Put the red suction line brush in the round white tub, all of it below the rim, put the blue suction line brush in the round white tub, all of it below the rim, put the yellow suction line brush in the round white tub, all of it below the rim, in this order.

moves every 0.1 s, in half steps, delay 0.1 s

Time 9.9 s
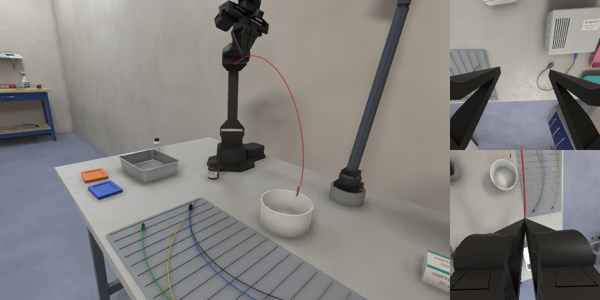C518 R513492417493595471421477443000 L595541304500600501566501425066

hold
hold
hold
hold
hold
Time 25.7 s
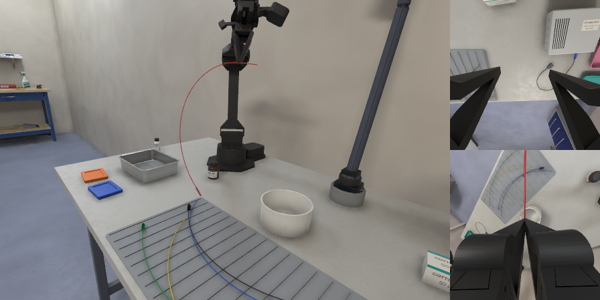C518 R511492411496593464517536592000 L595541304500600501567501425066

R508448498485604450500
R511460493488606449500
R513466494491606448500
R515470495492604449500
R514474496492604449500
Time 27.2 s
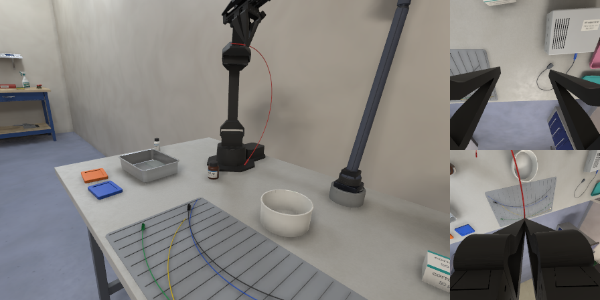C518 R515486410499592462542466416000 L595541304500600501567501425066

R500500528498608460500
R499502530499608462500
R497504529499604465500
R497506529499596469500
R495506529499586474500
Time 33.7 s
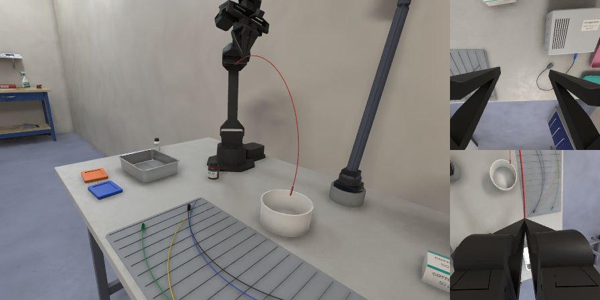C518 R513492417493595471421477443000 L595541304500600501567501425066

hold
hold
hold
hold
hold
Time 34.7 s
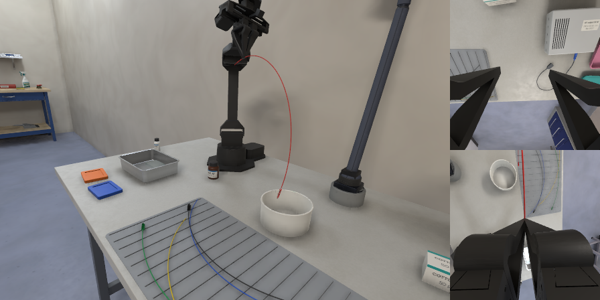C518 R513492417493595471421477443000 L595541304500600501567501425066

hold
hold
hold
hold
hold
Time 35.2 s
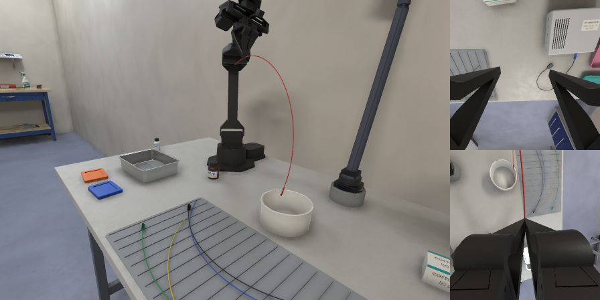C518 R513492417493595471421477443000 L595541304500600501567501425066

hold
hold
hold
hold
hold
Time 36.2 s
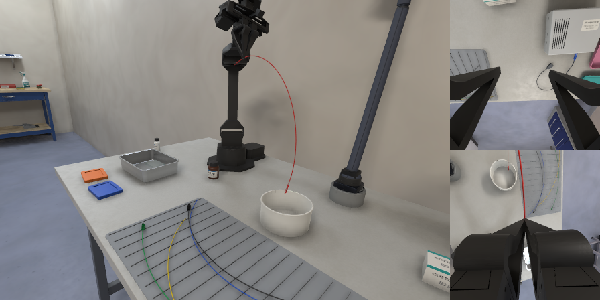C518 R513492417493595471421477443000 L595541304500600501567501425066

hold
hold
hold
hold
hold
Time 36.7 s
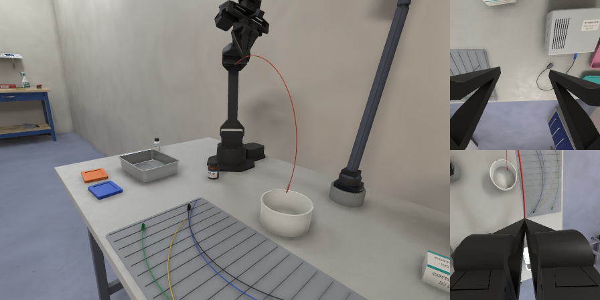C518 R513492417493595471421477443000 L595541304500600501567501425066

hold
hold
hold
R498488511493500505500
R495490513491500508500
R493494517488500516500
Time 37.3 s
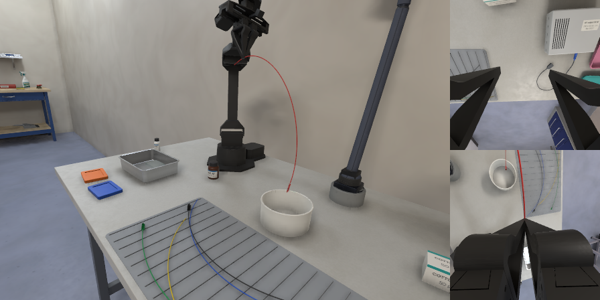C518 R513493417491595470421475444000 L595541304500600501567501425066

R489500519490500525500
R484514516494502534500
R481528510502504540500
R479544497510510543500
R477558487518512541500
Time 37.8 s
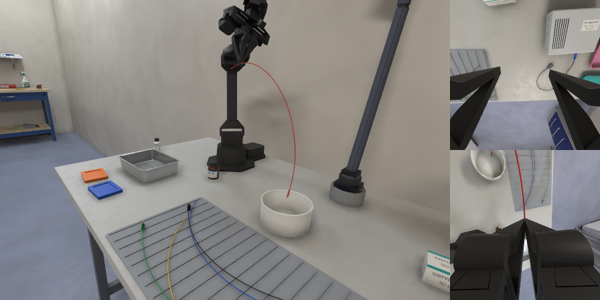C518 R510497418473592470427461444000 L595541304500600501567501425066

R480568475526514536500
R482574467530514531500
R489576463531512527500
R498574460527506525500
R510574455522496522500
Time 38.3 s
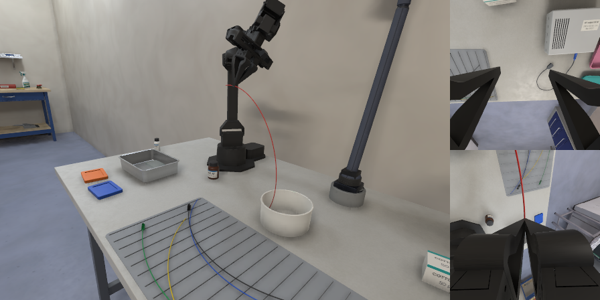C518 R507513412450586492432456442000 L595541304500600501567501425066

R523572453517486519500
R533568450508476514500
R539564449503468511500
R544558447499460506500
R546552448495454501500
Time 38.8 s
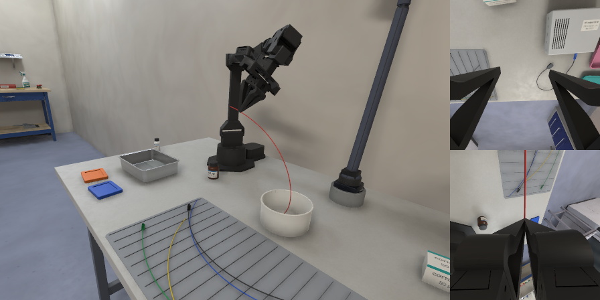C518 R513527402443582491446455429000 L595541304500600501567501425066

R546546448490448497500
R543542449488444493500
R542534451486442488500
R541520452482438483500
R541508457479436476500
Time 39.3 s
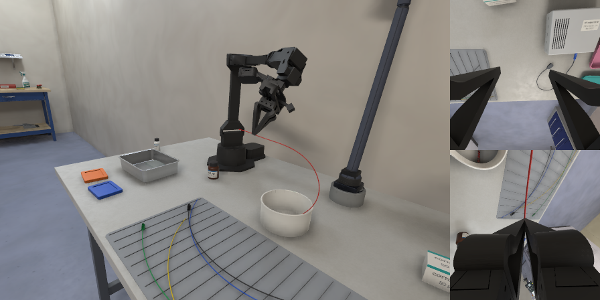C518 R522539392455584468473454415000 L595541304500600501567501425066

R538502462477436473500
R534498469478438471500
R533494475478442471500
R529488482480452475500
R521482487484464479500
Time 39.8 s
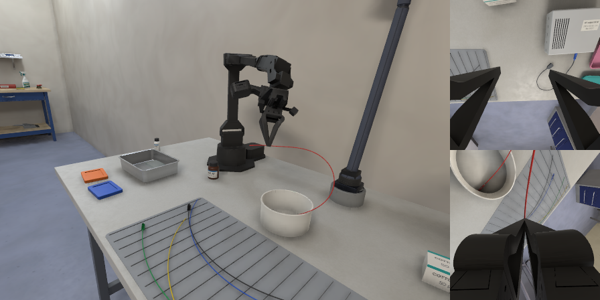C518 R529543386485585449500448414000 L595541304500600501567501425066

R513478494487478486500
hold
hold
hold
hold
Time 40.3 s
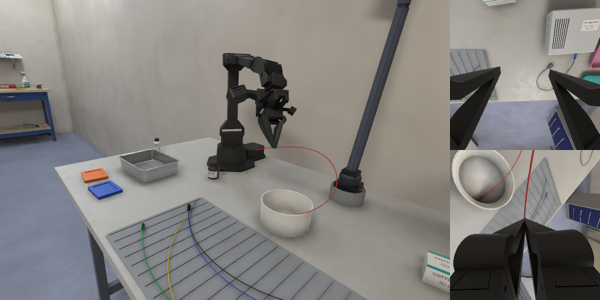C518 R531543385498583445507445417000 L595541304500600501567501425066

R497476498493496500500
R497478498493490505500
R499480497491484508500
R502482497490476510500
R510484494487462515500
R517484494484448521500
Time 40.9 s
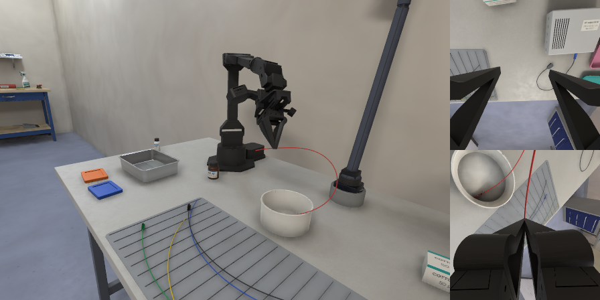C518 R532544385499583444516445418000 L595541304500600501567501425066

R524486495482438524500
R530486496480434523500
R536484498479434520500
R540482498480436519500
R545478498480438514500
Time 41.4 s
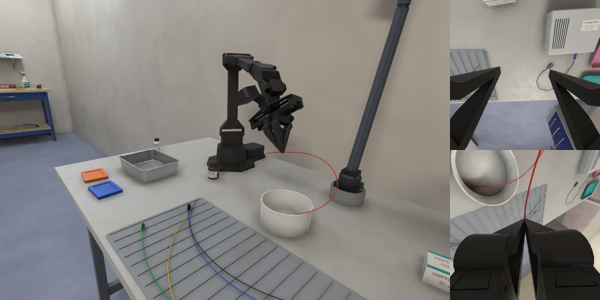C518 R538546384512579439561446442000 L595541304500600501567501425066

R550474497482438511500
R554470490484438507500
R555468481486442504500
R554460471488444500500
R553454464489446496500
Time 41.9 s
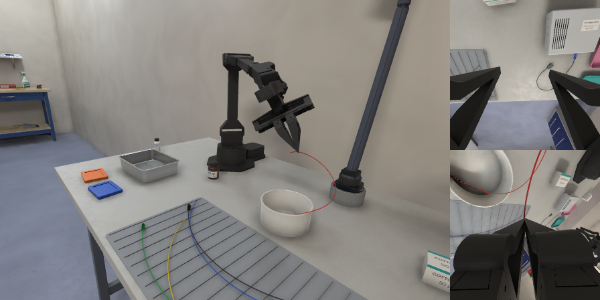C518 R548545383532576443584449480000 L595541304500600501567501425066

R552446463487448495500
R550442466482450492500
R546434476474452489500
R543430486468452488500
R535426499461454484500
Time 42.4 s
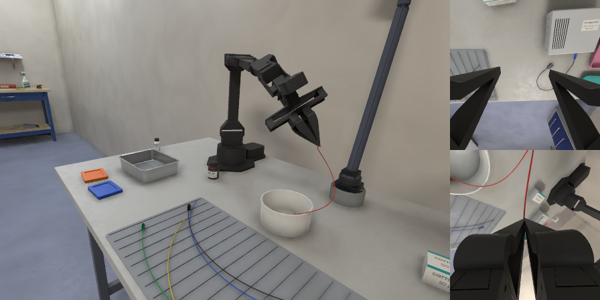C518 R558538378553570452584448517000 L595541304500600501567501425066

R526424511454456483500
R515424522449458480500
R503424534448462479500
R496422544448462479500
R489426547448462479500
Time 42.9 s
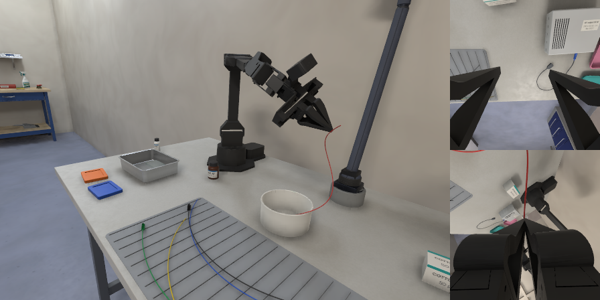C518 R563529381574551455567453557000 L595541304500600501567501425066

R482428552448462482500
R476430553449460484500
R469434558450460490500
R463444560454460499500
R463460560459464515500
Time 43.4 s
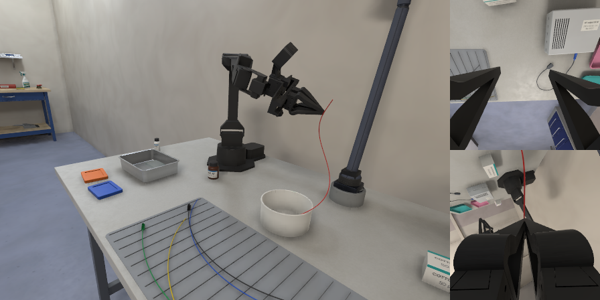C518 R559521390589531466543471585000 L595541304500600501567501425066

R465478556463470532500
R468494551461476544500
R470502545455480550500
R468506539450484547500
R468512535449486540500
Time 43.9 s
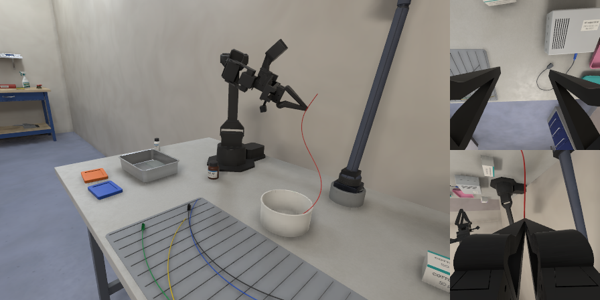C518 R553523400586545474528501596000 L595541304500600501567501425066

R472512528456490528500
R476508521466492519500
R483498513478496510500
R491492508
R495486504
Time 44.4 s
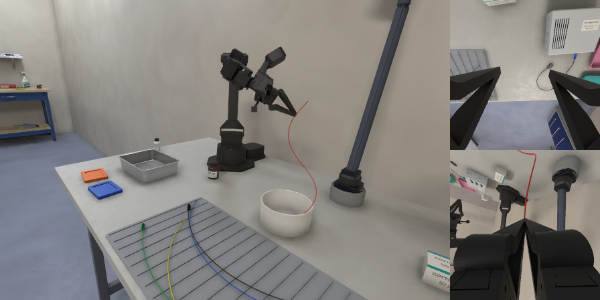C518 R549527404580552470518527595000 L595541304500600501567501425066

hold
hold
R496486502493500500500
R494490503491498499500
R491500504489496496500
R488512505487492495500
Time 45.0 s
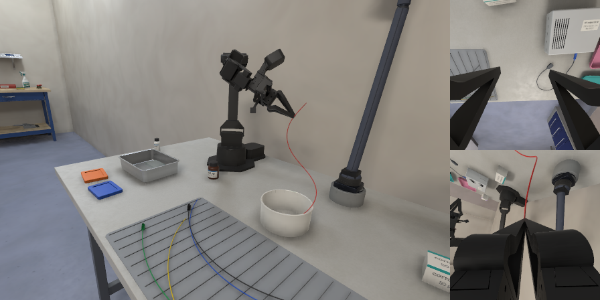C518 R548528405580552470517529594000 L595541304500600501567501425066

R484526507484488495500
R480538511480482498500
R476544514478476501500
R474542517476474505500
R471540518473472510500
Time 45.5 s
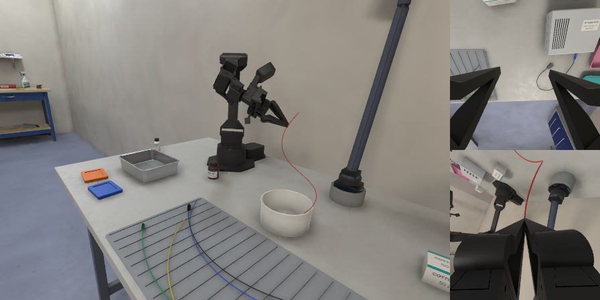C518 R544536407583549474503542591000 L595541304500600501567501425066

R468538519470470513500
R465538517467470518500
R464536514467470520500
R467536504466472527500
R472536496468476532500
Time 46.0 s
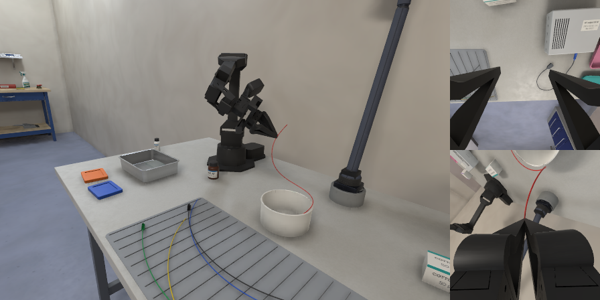C518 R538545410582555481479559578000 L595541304500600501567501425066

R481534485469484538500
R491530472473494542500
R504524461481504545500
R514516452486512545500
R517504447490518541500
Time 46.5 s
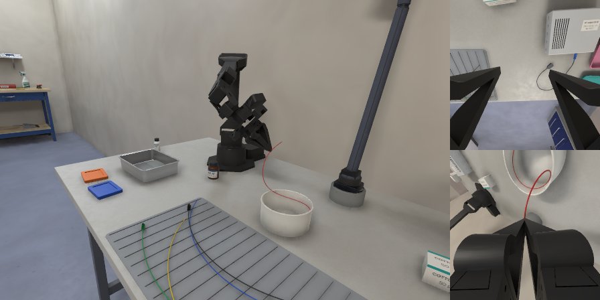C518 R536553407567571477461560570000 L595541304500600501567501425066

R515496446493518535500
R511492453497516526500
R507492460497512517500
R503490471497508510500
hold
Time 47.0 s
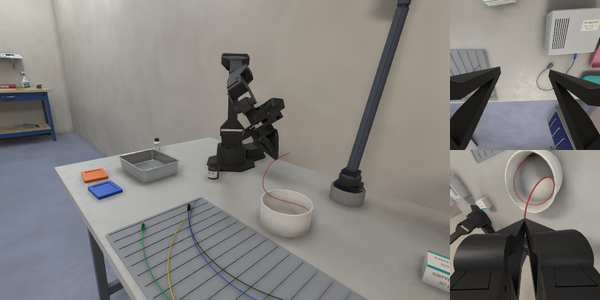C518 R538556399549583471457551575000 L595541304500600501567501425066

hold
hold
R504486489498500499500
R505486484501498498500
R506488473507494495500
R508492463513492494500
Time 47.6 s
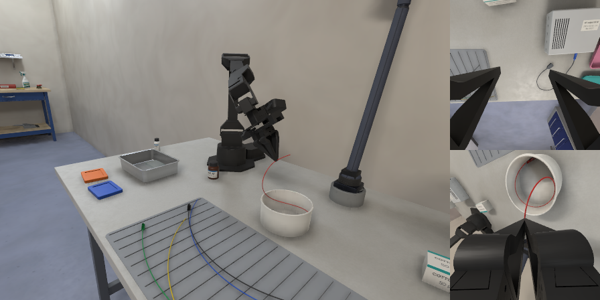C518 R538556398548583472457550576000 L595541304500600501567501425066

R511498453515492490500
R514504448511492488500
R519514451503490488500
R523524456494488490500
R524534463490484494500
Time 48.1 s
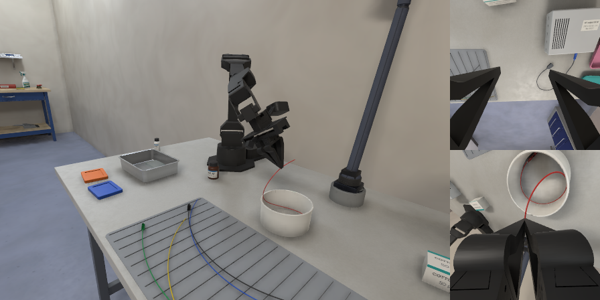C518 R541560391554583484454544577000 L595541304500600501567501425066

R523538467490482497500
R524542470492478502500
R524542470492478509500
R520538473487480515500
R518532476481482521500
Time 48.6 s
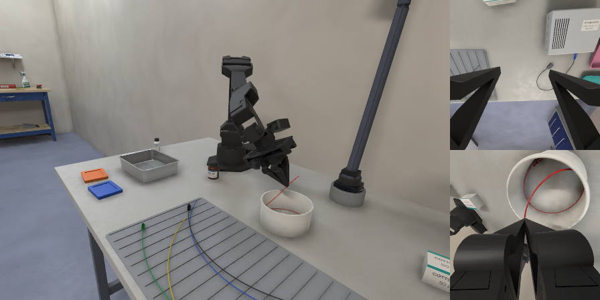C518 R544571386555583489445546570000 L595541304500600501567501425066

R515520478478488522500
R510508483477492519500
R509502489
hold
R503486495
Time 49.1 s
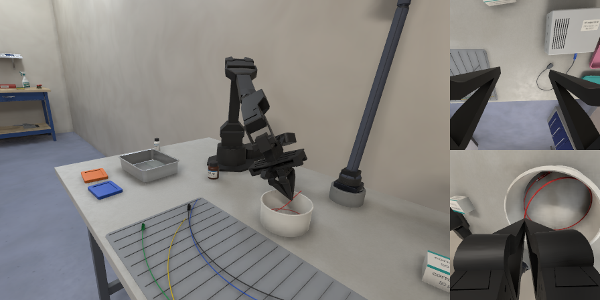C518 R546577383545588484435545561000 L595541304500600501567501425066

R502484497
R502484497495498501500
R502486497492500502500
R505488496490500506500
R507494492481498512500
R511496488473494519500
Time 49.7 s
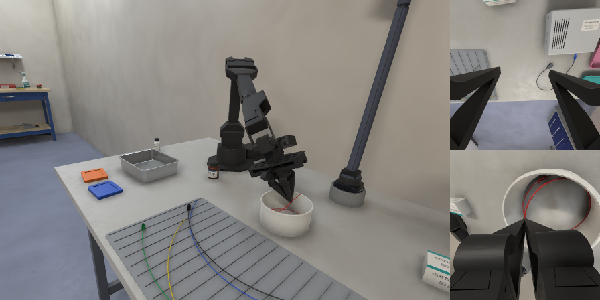C518 R546579383543589483433544560000 L595541304500600501567501425066

R513500485468490523500
R515504481470486524500
R517506482479484520500
R517510482490486517500
R521516484504494514500
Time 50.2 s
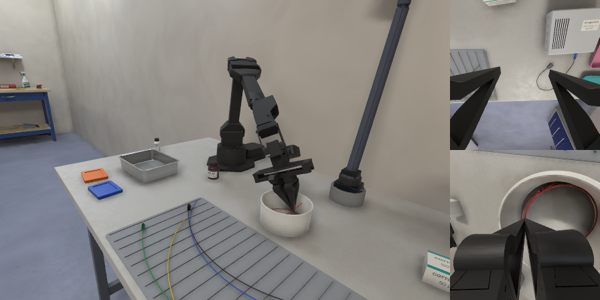C518 R548583381531591473423541549000 L595541304500600501567501425066

R522516482511506509500
R523510481514522504500
R521506480512536503500
R516502477506546501500
R510498475496552502500
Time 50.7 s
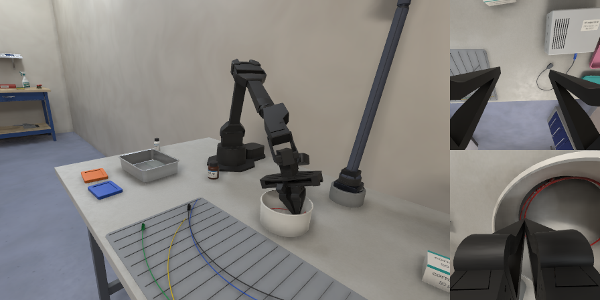C518 R550589380524595480428531562000 L595541304500600501567501425066

R505492475487552506500
R502490476481548510500
R500488484481536510500
R503484488482522508500
hold
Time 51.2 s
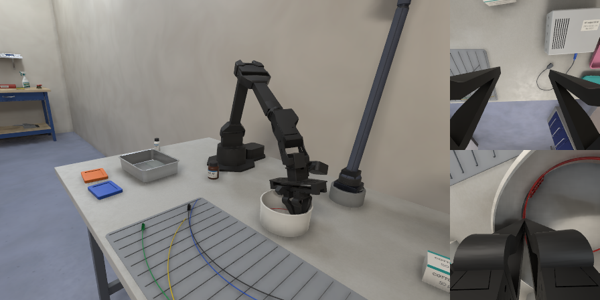C518 R551592377510595469452532582000 L595541304500600501567501425066

R501474491
hold
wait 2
R505470491492500498518
hold
hold
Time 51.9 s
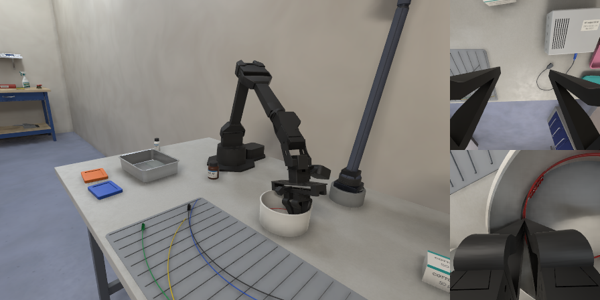C518 R550593376507594467453532582000 L595541304500600501567501425066

hold
hold
hold
hold
hold
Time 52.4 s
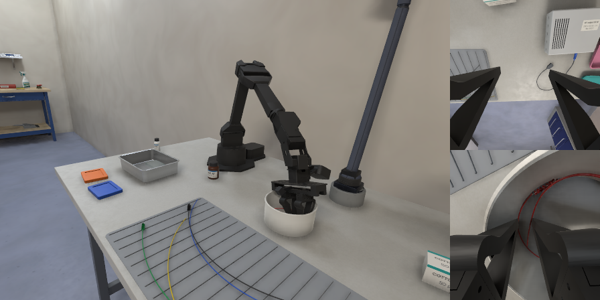C518 R550593376507594467453532582018 L595541304500600501567501425066

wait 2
R507468492
R506458494
R506444494
R506422494
R506400490
R507378488
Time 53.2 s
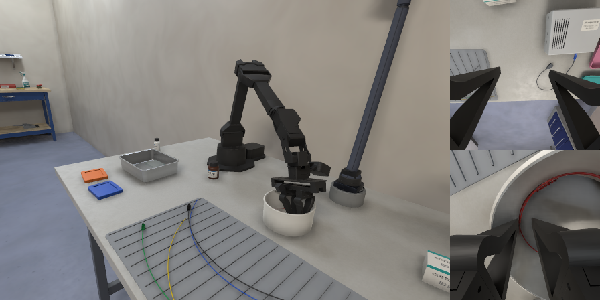C518 R550589378506594468453531582018 L595541304500600501567501425066

R510362487490500497500
R509360489
R508368491
R507394492
hold
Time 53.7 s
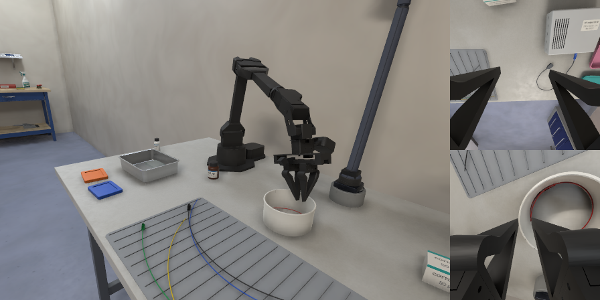C518 R550571377506594468453531583018 L595541304500600501567501425066

hold
hold
R501454494493512492522
R495450497498528487500
R480446502506556478500
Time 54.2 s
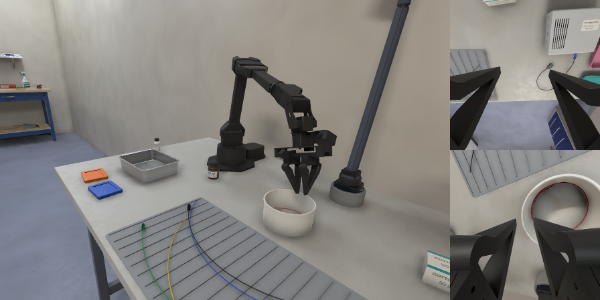C518 R550569378506595469458531585032 L595541304500600501567501425066

R464442507512584472500
R447442511516608468500
R438444515519626467500
R435446520518634469500
R434450522518638473500
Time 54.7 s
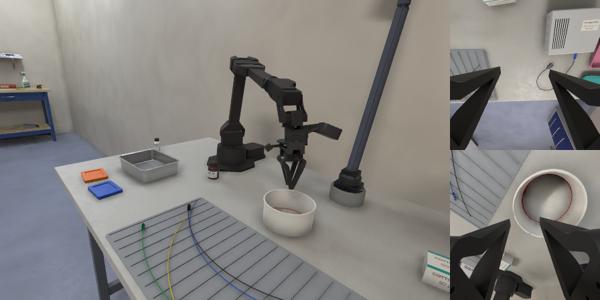C518 R542566381505598480523519596040 L595541304500600501567501425066

R433452524516640477500
R434456522515640481500
R434456522513642485500
R434458522511642488500
R433458524507642492500
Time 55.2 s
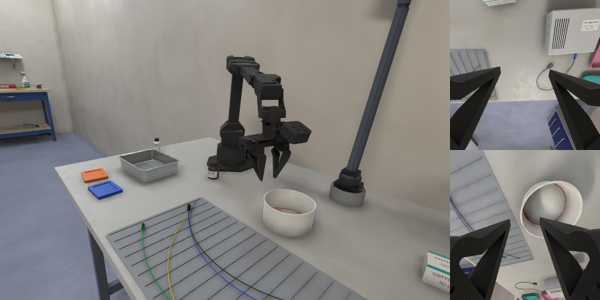C518 R528564388503600494597499523040 L595541304500600501567501425066

R432460525505644496500
R428466528504644498500
R426472531503644499500
R428476532502644501500
R430478533499642502500
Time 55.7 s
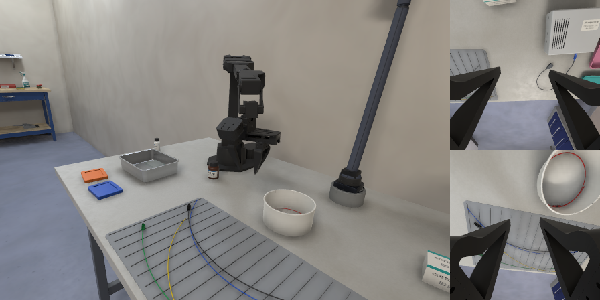C518 R515562393500600499570500428040 L595541304500600501567501425066

R433486533496642502500
R430492533495642501500
R430504533494644503500
R428512532494644503500
R428526532494644503500
